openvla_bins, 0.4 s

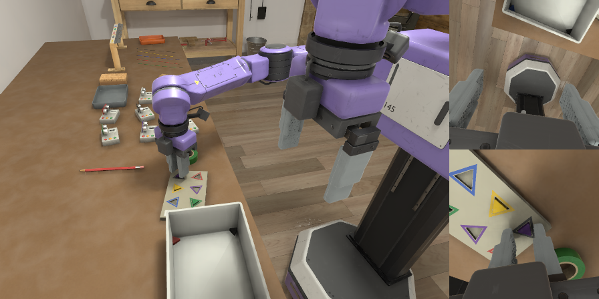R -120 51 714, -2 79 61, -81 -37 45, 24. L 109 16 345, -2 79 61, -35 -58 74, 94. Camera 520, 2 -79 -61

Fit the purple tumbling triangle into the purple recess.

128 132 131 128 128 128 65 128 128 128 128 128 128 255
